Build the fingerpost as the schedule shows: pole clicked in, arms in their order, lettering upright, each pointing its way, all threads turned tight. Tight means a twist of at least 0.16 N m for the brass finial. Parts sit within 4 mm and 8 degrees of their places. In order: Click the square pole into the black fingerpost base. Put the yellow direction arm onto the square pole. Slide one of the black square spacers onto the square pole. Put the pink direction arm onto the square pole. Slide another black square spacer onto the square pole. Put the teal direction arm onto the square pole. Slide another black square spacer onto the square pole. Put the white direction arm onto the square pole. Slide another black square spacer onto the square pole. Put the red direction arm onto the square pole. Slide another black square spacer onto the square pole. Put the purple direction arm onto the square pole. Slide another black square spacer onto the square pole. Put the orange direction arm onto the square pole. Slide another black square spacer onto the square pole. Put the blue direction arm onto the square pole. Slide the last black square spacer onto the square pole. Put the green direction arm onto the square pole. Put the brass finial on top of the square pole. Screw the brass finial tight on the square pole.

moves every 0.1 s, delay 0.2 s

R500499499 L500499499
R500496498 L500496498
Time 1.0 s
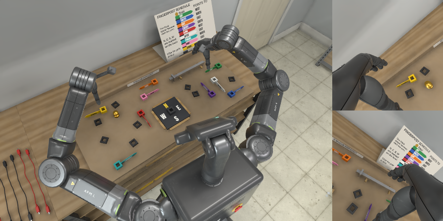C558 R543682438500600500451500587096t515488623i521606624m504606625r487607622l472604602e617677397 L423680388500600500549500413096t515512623i521394624m504394625r487393622l472396602e412673303

R501490498e499494499 L501490498e503499504
R501482497501500500500e499487497 L501482497501500500500e506495505
R501476497e499480495 L501476497e508488504
R501472497e498475495 L501472497e509482503
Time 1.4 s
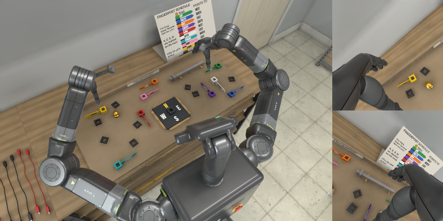C558 R543679438500600500451500587096t515488623i521606624m504606625r487607622l472604602e617676397 L423678387500600500549500413096t515512623i521394624m504394625r487393622l472396602e412673303

R500470498e496473496 L501470498e510480505
R499473499500500500500e497476496 L500474500e509481504
R499475500e498476496 L499476500e508481502
R500477500e499476496 L499478499e507481501
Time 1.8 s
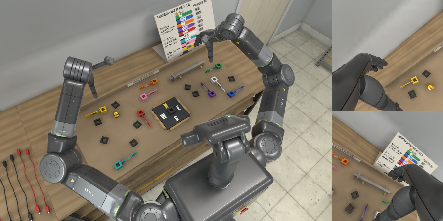C558 R543668437500600501451500587096t515488623i521606624m504606625r487607622l472604602e616666395 L423666387500600501549500413096t515512623i521394624m504394625r487393622l472396602e416666305

R500477499e499477496 L500477499e507481501
R500477499e499476496 L501477499e507481502
R500476499e499476496 L500477499e506480501
R500479499e499478497 L499479499e506482501
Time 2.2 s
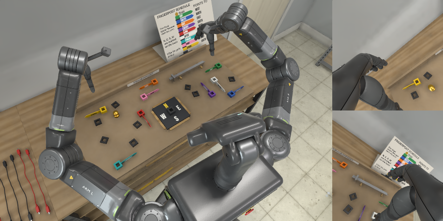C558 R543659437500600500451500587096t515488623i521606624m504606625r487607622l472604602e616656393 L423657387500600500549500413096t515512623i521394624m504394625r487393622l472396602e419658305

R499479499e499478497 L499479500e506482502
R499478500e499477497 L500478500e506482502
R499478500e499477498 L500479499e506482503
R500480499e500478498 L500481499e506484503
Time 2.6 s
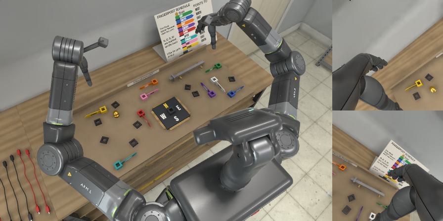C558 R543650438500600500451500587096t515488623i521606624m504606625r487607622l472604602e615647392 L423648387500600500549500413096t515512623i521394624m504394625r487393622l472396602e421650306

R500484499e501480498 L500484499e505487503
R500490499500500500500e501487499 L499490499e504493504
Le503500504
L500500499499500500500
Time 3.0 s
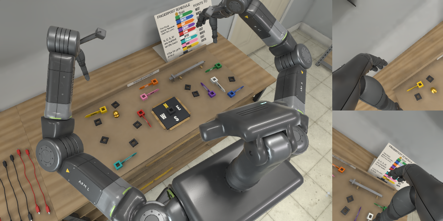C558 R543643438500600500451500587096t515488623i521606624m504606625r487607622l472604602e615638390 L423641388500600500549500413096t515512623i521394624m504394625r487393622l472396602e423644307

R500497498500500500500
R500497498
hold
hold
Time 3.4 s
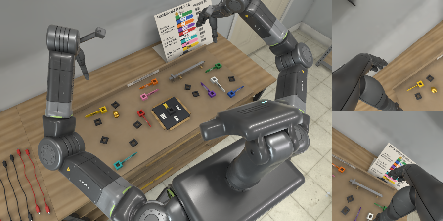C558 R543643438500600500451500587096t515488623i521606624m504606625r487607622l472604602e616637390 L423641388500600499549499413096t515512623i521394624m504394625r487393622l472396602e424644308

B504494503
B511483508
B520470515
B527461519
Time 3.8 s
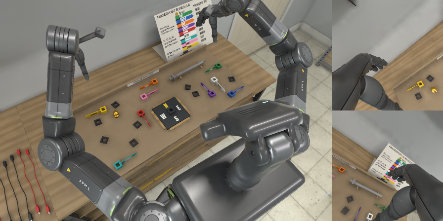C558 R542642438500600500451500587096t515488623i521606624m504606625r487607622l472604602e616636391 L422641387500600500549500413096t515512623i521394624m504394625r487393622l472396602e424644308

B529458520
B528460519
B523467516
B515478511
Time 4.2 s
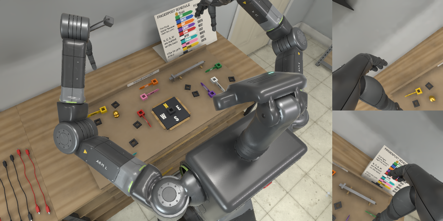C558 R544643459500600499446500584096t515488623i521606624m504606625r487607622l472604602e618637412 L427641402500600499554499416096t515512623i521394624m504394625r487393622l472396602e432643319

hold
hold
hold
hold
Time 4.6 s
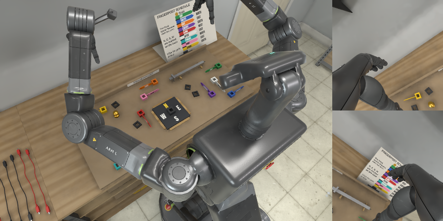C558 R542643467500600500444500583096t515488623i521606624m504606625r487607622l472604602e619636426 L427641406500600499556499417096t515512623i521394624m504394625r487393622l472396602e435644325

hold
hold
hold
hold
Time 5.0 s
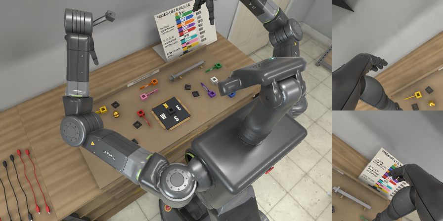C558 R542643466500600500444500583096t515488623i521606624m504606625r487607622l472604602e619636425 L427641405500600500556499417096t515512623i521394624m504394625r487393622l472396602e436644326

hold
hold
hold
hold
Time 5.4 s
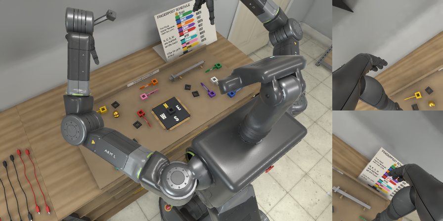C558 R542642466500600500444500583096t515488623i521606624m504606625r487607622l472604602e619636425 L427641405500600500556500417096t515512623i521394624m504394625r487393622l472396602e436643326

R499500499499500501500
R497500496498500502500
R494501493496501504500
R490502491494501507500
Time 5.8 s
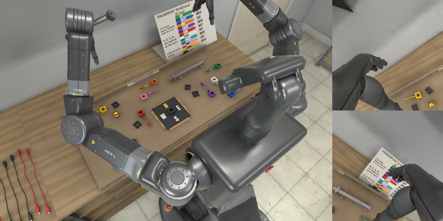C558 R542643466499600499444500583096t515488623i521606624m504606625r487607622l472604602e619636425 L427641406500600500556499417096t515512623i521394624m504394625r487393622l472396602e436644326

R486503489492502509500
R483503487489502511500e499505501
R481502485487503514500e501506500
R479501482484504516500e502507500
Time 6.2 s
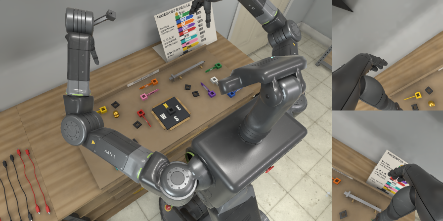C558 R537644462489599490445503584096t515488623i521606624m504606625r487607622l472604602e619638425 L427641405500600500556500417096t515512623i521394624m504394625r487393622l472396602e436644326

R477500479480505517500e501510500
R476498477477506518500e498511501
R475495476473506519500e498511501
R475492474469507520500e501512500
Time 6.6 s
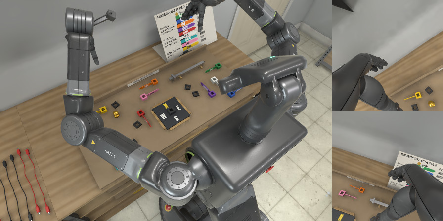C558 R527645454466588468449512585096t515488623i521606624m504606625r487607622l472604602e619641425 L427641405500600500556500417096t515512623i521394624m504394625r487393622l472396602e436644326

R477486475465508520500e500514500
R479481476461509520500e500513500
R481478479457510519500
R485474483453510518500
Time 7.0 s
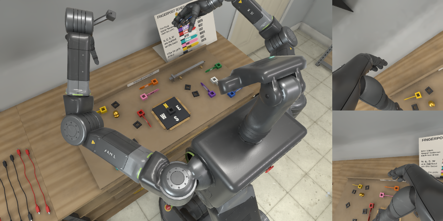C558 R516639443441554440451535580096t515488623i521606624m504606625r487607622l472604602e619646426 L427641405500600500556499417096t515512623i521394624m504394625r487393622l472396602e436644326

R489470489449509517500
R492468496444508516500e501517498
R497468504440507514500e503516497
R502470512437505513500e504518496
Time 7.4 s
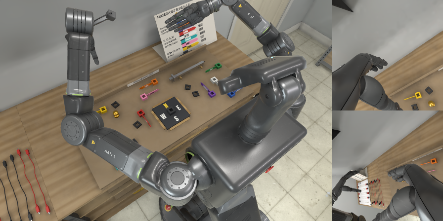C558 R509626438426491434447569550096t515488623i521606624m504606625r487607622l472604602e619653425 L427641405500600500556500417096t515512623i521394624m504394625r487393622l472396602e436644326

R506474520434503512500
R508480527432501510500
R510487530431497509500
R510493530432494508500
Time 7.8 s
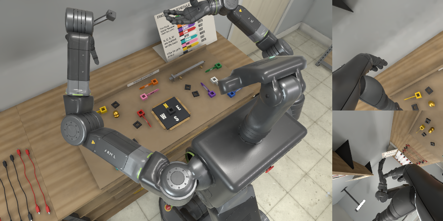C558 R510613446429433476435574484096t515488623i521606624m504606625r487607622l472604602e621659424 L427641405500600500556500417096t515512623i521394624m504394625r487393622l472396602e436643326

R508500526435490507500
R506505521436487506500
R503508514439484506500e501513496
R501509508441482506500e500513496
